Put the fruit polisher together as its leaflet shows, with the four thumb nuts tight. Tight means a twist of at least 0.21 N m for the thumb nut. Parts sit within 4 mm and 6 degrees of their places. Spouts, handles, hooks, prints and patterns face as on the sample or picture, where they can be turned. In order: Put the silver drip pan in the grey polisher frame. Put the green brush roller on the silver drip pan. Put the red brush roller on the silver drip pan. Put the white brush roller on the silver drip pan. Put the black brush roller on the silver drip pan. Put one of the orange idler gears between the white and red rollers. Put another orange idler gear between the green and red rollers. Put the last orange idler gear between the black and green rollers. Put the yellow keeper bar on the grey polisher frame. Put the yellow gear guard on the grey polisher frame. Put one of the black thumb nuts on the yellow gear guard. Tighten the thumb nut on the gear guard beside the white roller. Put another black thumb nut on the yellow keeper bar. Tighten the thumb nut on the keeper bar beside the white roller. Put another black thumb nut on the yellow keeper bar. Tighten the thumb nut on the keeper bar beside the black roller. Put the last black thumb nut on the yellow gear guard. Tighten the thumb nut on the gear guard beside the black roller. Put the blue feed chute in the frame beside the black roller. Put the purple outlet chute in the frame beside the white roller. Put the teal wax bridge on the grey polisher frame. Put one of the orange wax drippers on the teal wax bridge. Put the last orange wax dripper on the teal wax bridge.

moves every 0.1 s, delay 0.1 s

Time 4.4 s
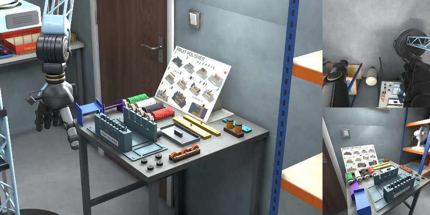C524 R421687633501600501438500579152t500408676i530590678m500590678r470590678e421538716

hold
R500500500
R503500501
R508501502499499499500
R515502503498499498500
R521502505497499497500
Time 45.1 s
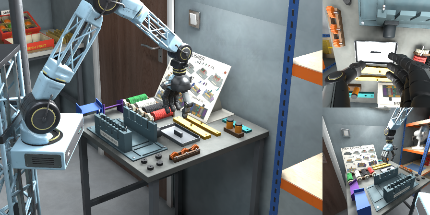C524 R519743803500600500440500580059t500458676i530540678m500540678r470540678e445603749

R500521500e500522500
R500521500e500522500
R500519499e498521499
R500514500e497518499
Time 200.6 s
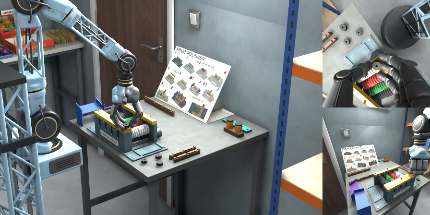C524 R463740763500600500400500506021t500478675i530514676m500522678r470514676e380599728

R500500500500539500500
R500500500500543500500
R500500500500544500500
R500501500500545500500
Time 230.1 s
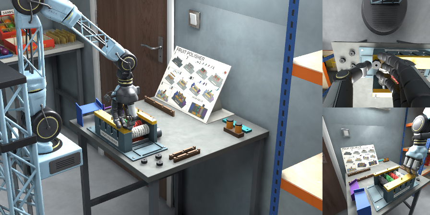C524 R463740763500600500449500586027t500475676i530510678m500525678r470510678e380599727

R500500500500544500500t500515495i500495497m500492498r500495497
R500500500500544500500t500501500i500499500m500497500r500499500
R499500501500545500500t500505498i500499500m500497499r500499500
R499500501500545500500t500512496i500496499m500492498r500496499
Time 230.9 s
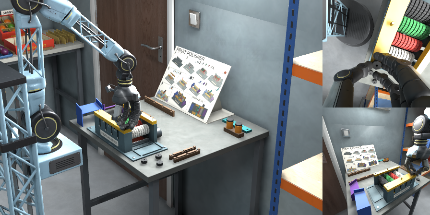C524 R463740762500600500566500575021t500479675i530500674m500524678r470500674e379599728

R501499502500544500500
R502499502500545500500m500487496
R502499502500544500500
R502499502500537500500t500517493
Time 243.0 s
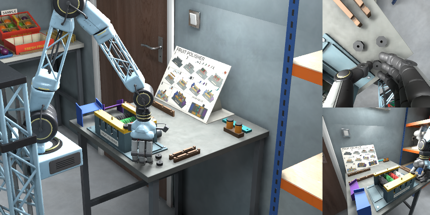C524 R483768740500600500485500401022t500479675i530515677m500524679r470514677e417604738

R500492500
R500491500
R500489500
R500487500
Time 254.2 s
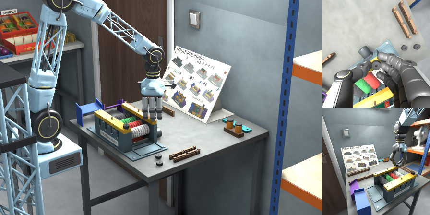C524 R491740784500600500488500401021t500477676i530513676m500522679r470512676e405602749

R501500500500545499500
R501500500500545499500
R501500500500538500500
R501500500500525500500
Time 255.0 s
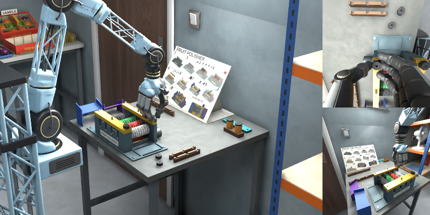C524 R491740784500600500417500444021t500478676i530513676m500522679r470512676e404603751

R500500500500509500500
R500500500500508500500e497501507
R500500500500506499500
R500500500
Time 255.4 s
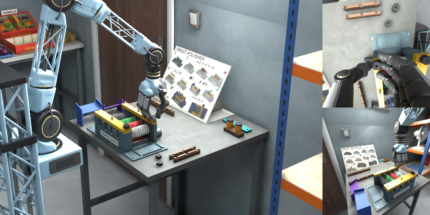C524 R491740785500600500411500454021t500478676i530513676m500522679r470512676e404603752

hold
hold
hold
R500499499500499500500t500506498m500492497
R499499499500497500500t500501500m500498500
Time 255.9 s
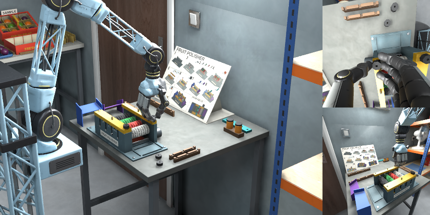C524 R491740784500600500411500455021t500478676i530513676m500522679r470512676e403603752

R499499499500491500500t500499500m500501500r500501500
R499498499500483500500i500501500
R500498500500471500500t500500499i500502500m500501500r500502500
R500499500500461500500t500500499m500502500r500502500
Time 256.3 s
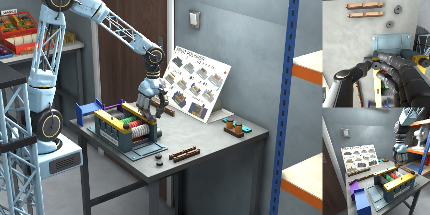C524 R491739784500600500417500444024t500475677i530513676m500523679r470512676e403603752

R500500499500456501500t500496499i500505500m500504500r500505500
R500500499500455501500t500494499i500510501m500505499r500511501
R500500500500455500500t500494500i500510502r500511502
R500500500500456500500i500508502m500501500r500509502
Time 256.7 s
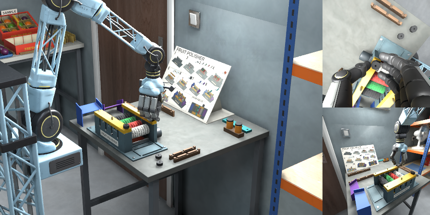C524 R491739784500600500461500408031t500472676i530518676m500527679r470517676e404603751

R500500500500456500500t500500501m500499500
R501500500500455500500t500501500
R501500500500455500500t500502500
R500500500500455501500i500501500r500501500
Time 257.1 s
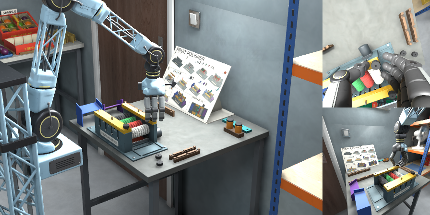C524 R491739784500600500523499403034t500470676i530526678m500528678r470526678e404602749

R500500500500456501500
R500499500500456500500
R501499501500455500500
R500500500500455500500
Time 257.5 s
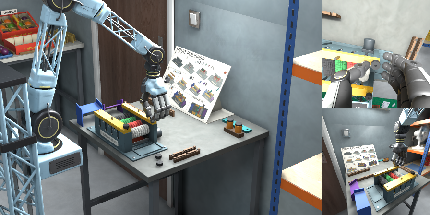C524 R491739784500600499576499435033t500471676i530526678m500527678r470527678e405602748

R500501500500455501500
R500500500500456501500
R500499501500456501500
R500500500500456500500
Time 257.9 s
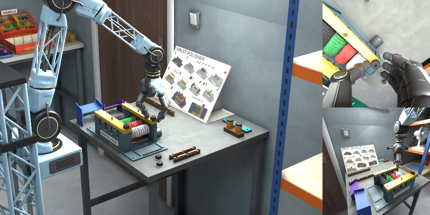C524 R491739784500600499600500493033t500471676i530526678m500527678r470527678e405602747

R500500500501455500500
R500500500500455500500
R500500501500455501500
R499500501500455501500
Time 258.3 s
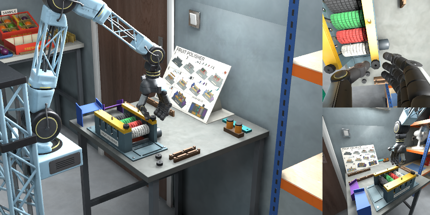C524 R491739784501600500585500553033t500471676i530526678m500527678r470527678e406602746

R500500500500455500500
R500500500500456500500
R500500500500456500500
R500500500500455501500
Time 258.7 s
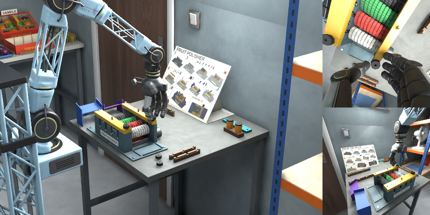C524 R491739785501600500537500593033t500471676i530526678m500527678r470527678e406602745

R499500500500455500500
R499500500500456500500
R499500500500456500500
R500500499500455501500
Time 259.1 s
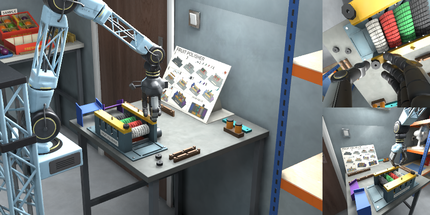C524 R491739785501600500475500597033t500471676i530526678m500527678r470527678e407602744

R500500499500455501500
R500500500500455500500
R500500500500456500500
R499500499500456500500
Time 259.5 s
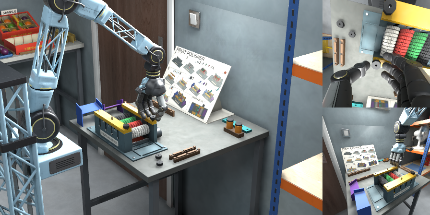C524 R491739785500600500423500564033t500471676i530526678m500527678r470527678e407602743

R500501499500455500500
R500502500500457500500
R500502500500471500500
R500501500
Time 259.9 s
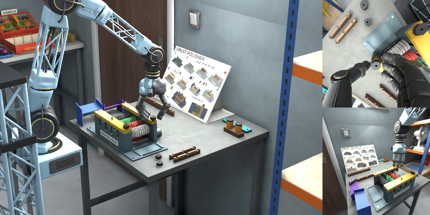C524 R491740784501600500400501506033t500471676i530526678m500527678r470527678e408602742

R499499500500498500500
hold
R500500500
Rt500503500i500497500m500496500r500497500
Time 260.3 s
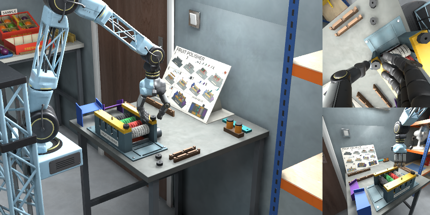C524 R491740784501600500400501496033t500471676i530526678m500527678r470527678e408602742

R501500500t500507500i500494500m500493500r500493500
R502500500500502500500t500510500i500490500m500490500r500490500
R501500500500504500500t500502500i500499500m500499500r500499500
R501500500500506500500t500503498i500500499m500498498r500500499
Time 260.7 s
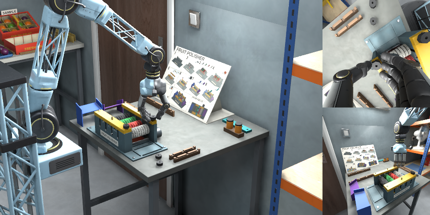C524 R491740784500600500400500497023t500477676i530520678m500523679r470520678e408602742

R500500500500510500500t500506497i500500499m500495498r500500499
R500500500500517500500t500510496i500496498m500493497r500496498
R500500500500526500500t500508497
R500500500500534500500t500509497i500496499m500491498r500496499
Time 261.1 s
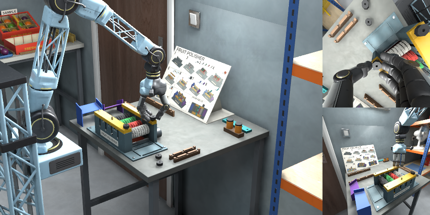C524 R491740784500600499401500516022t500478675i530519677m500523678r470519677e408602742

R500499500500540500500
R499499500500543499500
R499499500500544499500
R499499501500545500500
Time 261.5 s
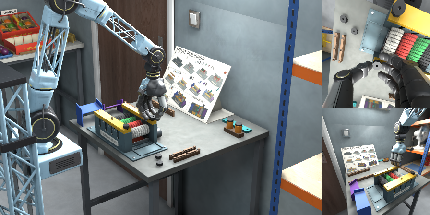C524 R491740784500600500425501566021t500478675i530516676m500523678r470516676e408602743

R500500501500545500500t500509497m500491497
R500500501500545500500
R500499501500545499500i500499500
R500499501500545499500
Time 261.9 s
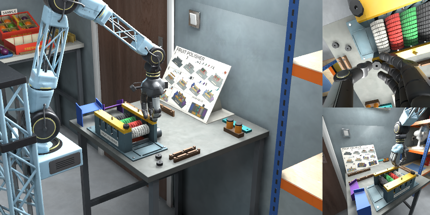C524 R491740784500600500479500598021t500478675i530516676m500522678r470516676e407602744

R500499501500544500500
R500500501500544500500
R500499501500545500500
R500499501500545499500t500510497
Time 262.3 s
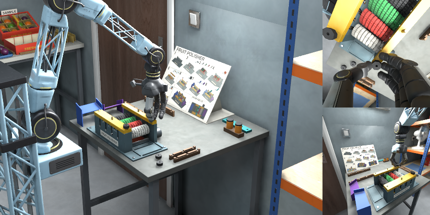C524 R491740784500600500540500592021t500478675i530515676m500522678r470516676e407602745

R501499501500545499500
R501499501500545500500
R501499501500545500500
R501499501500544500500
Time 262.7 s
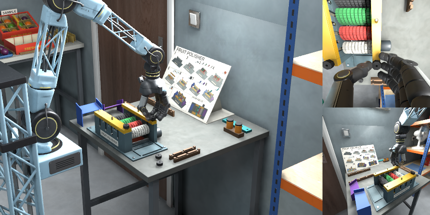C524 R491740784500600500587500550021t500478676i530515676m500522678r470516676e406602746

R501499501500544499500
R501499501500545499500
R501499501500545499500
R501499501500545500500
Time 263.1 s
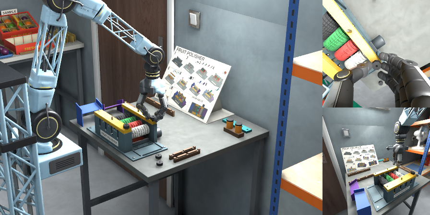C524 R491740784500600500599500489021t500478676i530515676m500522678r470516676e405602747

R502499501500545500500
R502499501500545500500m500490497r500499500
R502499500500544499500
R502499500500544499500
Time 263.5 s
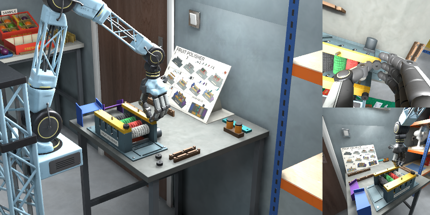C524 R491740785500600500574500432021t500478675i530515676m500523678r470515676e405603748

R501499500500545499500
R501499500500545500500
R501499500500545500500
R502499500500545500500
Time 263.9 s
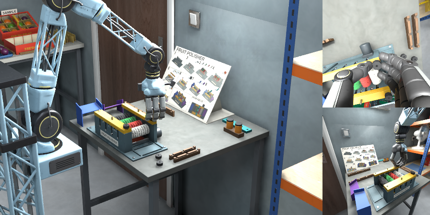C524 R491740785500600500520500402021t500479675i530515676m500523678r470515676e405603749

R501499499500545499500
R501499499500545499500
R501499499500544500500
R501499499500544500500e498501508
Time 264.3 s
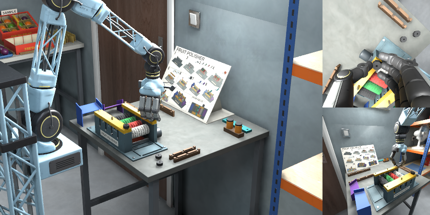C524 R491740785500600500458500409021t500479675i530515676m500523679r470515676e404603751

R500499499500545500500
R500499500500537500500
R500499499500520500500
hold
